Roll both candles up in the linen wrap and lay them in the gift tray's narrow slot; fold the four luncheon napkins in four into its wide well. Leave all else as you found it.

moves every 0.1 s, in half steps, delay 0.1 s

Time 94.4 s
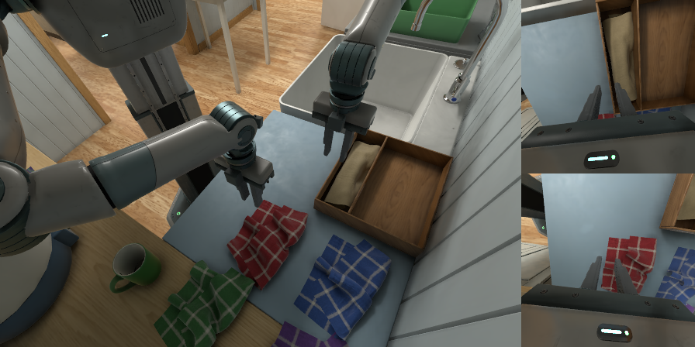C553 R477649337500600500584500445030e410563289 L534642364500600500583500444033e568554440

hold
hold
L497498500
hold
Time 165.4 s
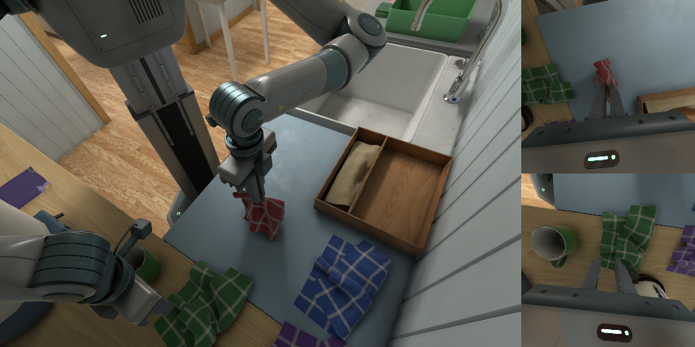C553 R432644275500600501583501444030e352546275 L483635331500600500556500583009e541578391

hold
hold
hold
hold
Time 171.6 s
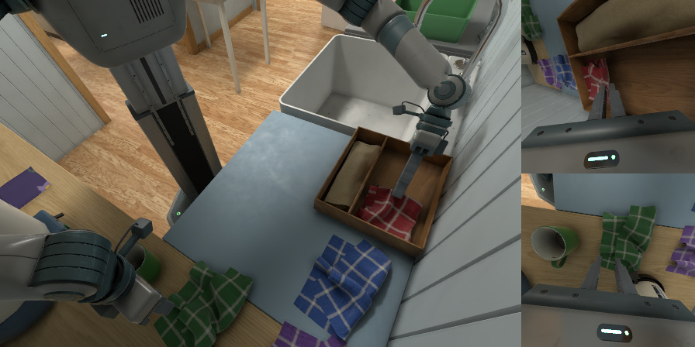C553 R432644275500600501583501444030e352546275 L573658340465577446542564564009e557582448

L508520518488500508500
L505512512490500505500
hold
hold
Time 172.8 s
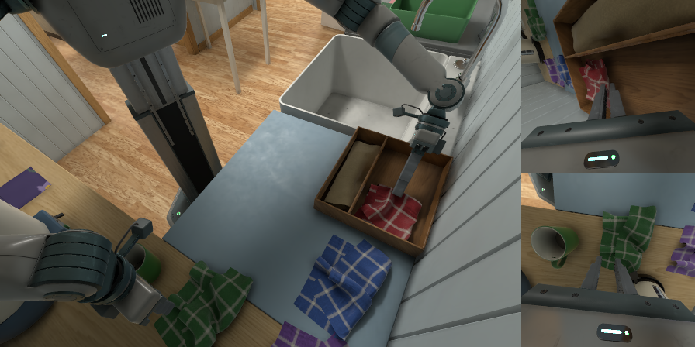C553 R432644275500600501583501444030e352546275 L574661342462572442540569560009e555585449

L496496502
hold
hold
hold
L491480489507500495500
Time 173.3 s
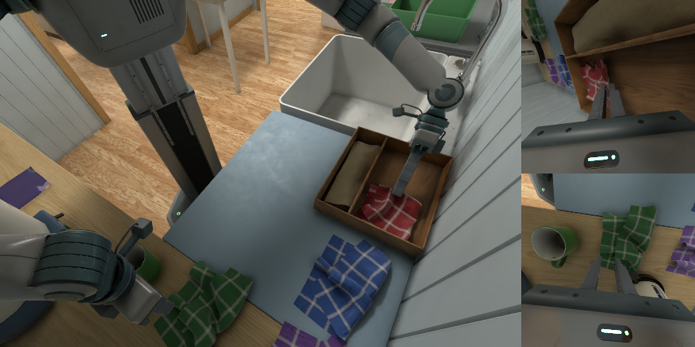C553 R432644275500600501583501444030e352546275 L574661342462572442540569560009e555585450

L483462477516500490500
L478446468523500486500
L475440468524500484500
L475436471524500484500
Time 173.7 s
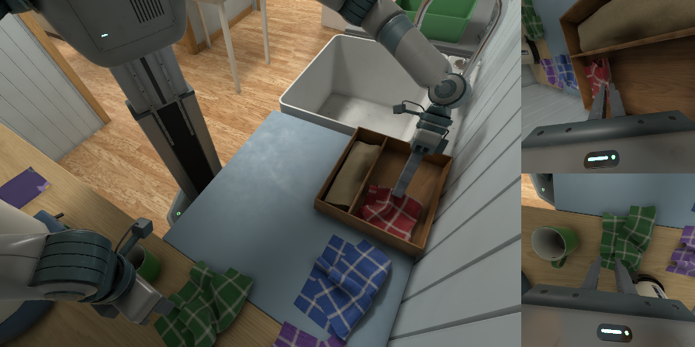C553 R432644275500600501583501444030e352546275 L571654338467580450544560567009e558579447

L475434473523500486500
L476430476523500486500
L474428478522500484500e518454452
L473418479520500486500
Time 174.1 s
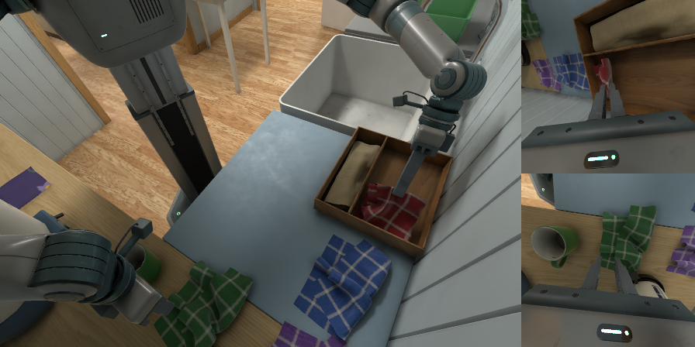C553 R432644275500600501583501444030e352546275 L567643333475589462549546574009e562572441

L470408482519500487500
L468400485518502489500
L464400490518502489500
L460412492516500490500
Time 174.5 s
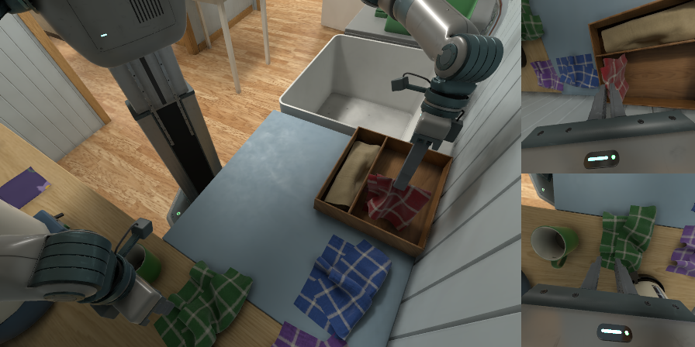C553 R432644275500600501583501444030e352546275 L562627331481594471552534578009e564564435

L454432495516500490500
L444460494512500492500
L433482492
L420496492505500497500
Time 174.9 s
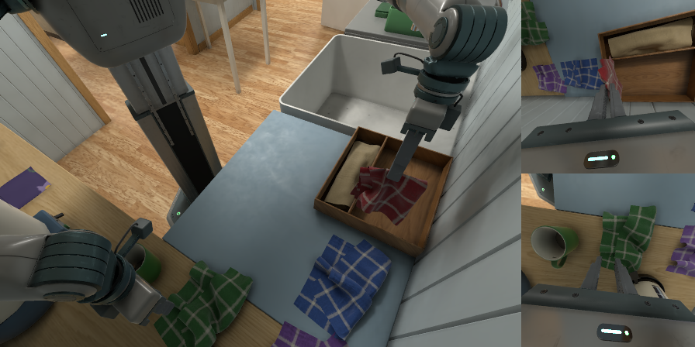C553 R432644275500600501583501444030e352546275 L553619329487597479553525581009e564560429

L407500494504500498500e492508467
L393502498e490508462
L382502499504500498500
L375502501
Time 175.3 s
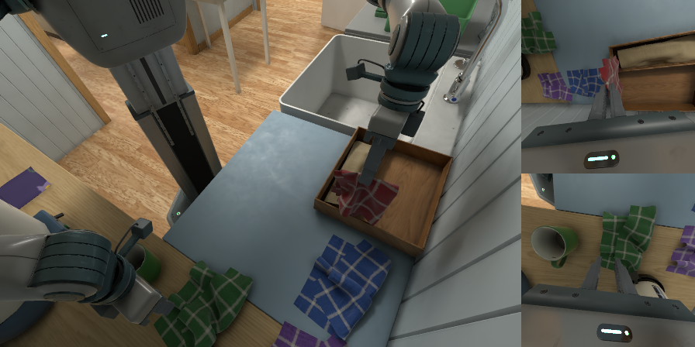C553 R432644275500600501583501444030e352546275 L537619328488597481554523581009e563562424

L371504502504502498500
L370506507
L369506508504500498500
R500498503 L373508509
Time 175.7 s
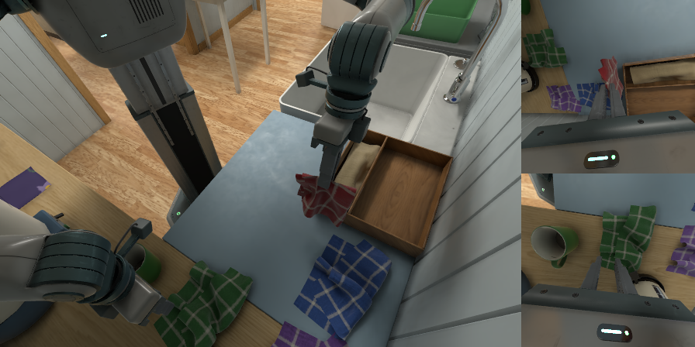C553 R432644275500600501583501444030e352546275 L515621329489598483554520582009e559566416

R500498506 L377508510504500498500
R503498508 L386508513
R505498512 L395510512503500500500
R508500515 L400516514503500500500
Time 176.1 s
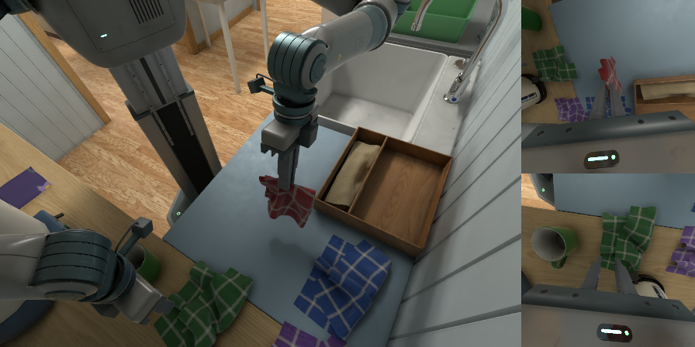C553 R432644276500600501583501444030e353546275 L495622330491598485554518582009e554570406

R508500518 L408522515e464526453
R510500522 L420530516
R510500525 L437534515
R513500527 L463536518497500503500
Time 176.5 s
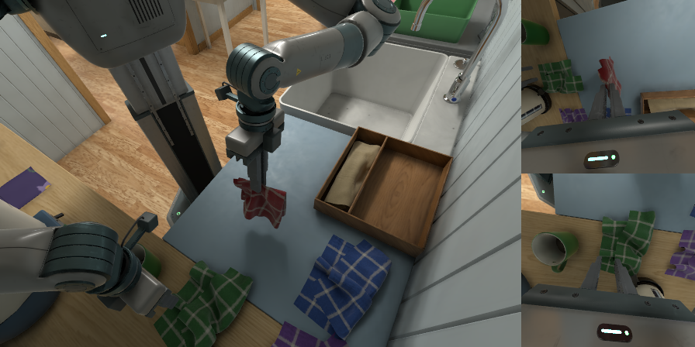C553 R434644279500600501583501444030e355547275 L481627332491599486554517582009e548575400

R515500532 L489534525493500505500
R518500534 L511532539491500508500
R520500538 L525530551489500506500
R521500540 L531528559489500506500
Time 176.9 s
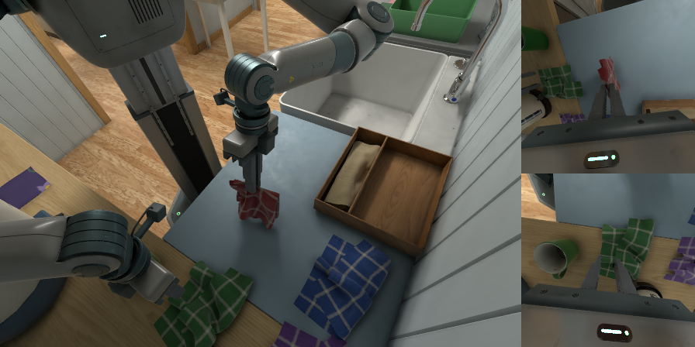C553 R437645284500600501583501444030e358548275 L481633337488597482554522581009e550580408

R522500542 L533530560489500506500
R523502544 L531532556488500508500
R525502545 L529536552488500508500
R525502548 L529538549487500510500
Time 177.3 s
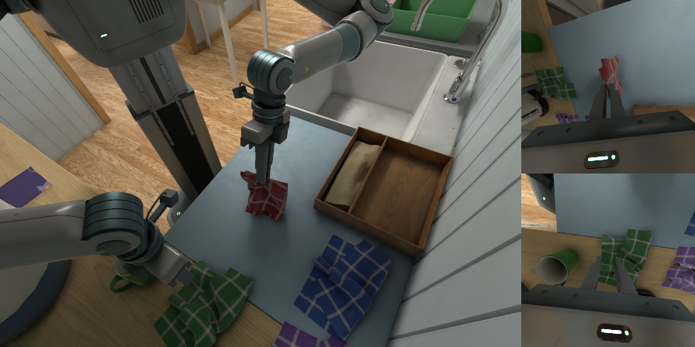C553 R441645291500600500583501444030e362550275 L487639347483595475552530580009e555582426

R526502549 L529540546485500508500
R527502552 L529540546484500510500
R527504552 L527542545484500510500
R528504553 L527542545484500510500
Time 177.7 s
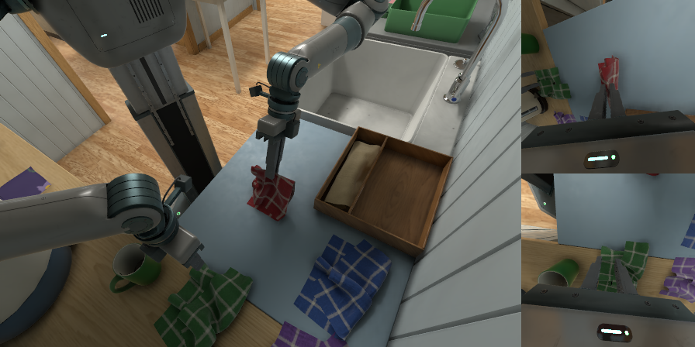C553 R446646299500600500583501444030e369552275 L492646354478592467550540577009e557582445

R530504555 L527542542485500508500e505482592
R530502555 L526542541484500510500
R530502557 L524542539485500511500
R530504557 L524542539485500511500
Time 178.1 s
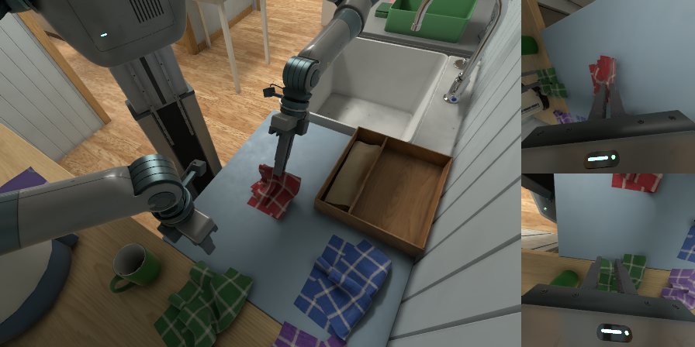C553 R451647308500600500583501444030e376555277 L496653361473587459548549573009e557579461

R530504560e552512510 L524540539484500510500
R528504559 L523540538484500510500
R528502556 L520538535484500510500
R519502540 L513526525488500508500
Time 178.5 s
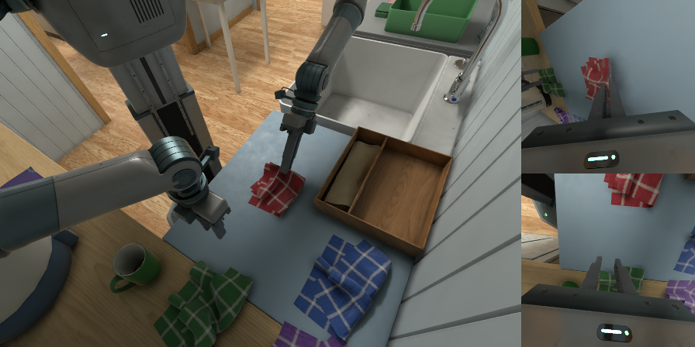C553 R456648318499600500583501444030e385557279 L501660367467581451545559567009e557576472

R509500521 L507512514
hold
hold
hold
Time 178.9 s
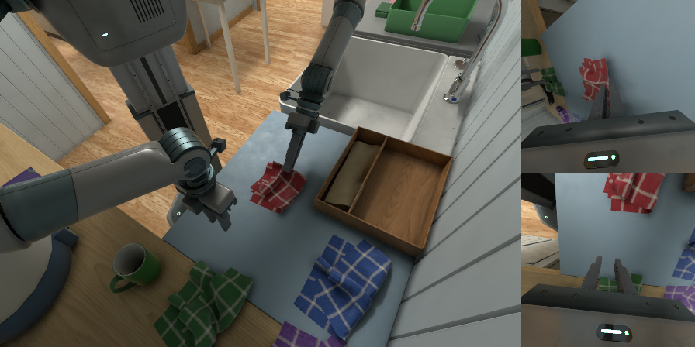C553 R458648321500600501583501444030e387558279 L502662369466579449543562566009e556575474

hold
hold
hold
R496498499
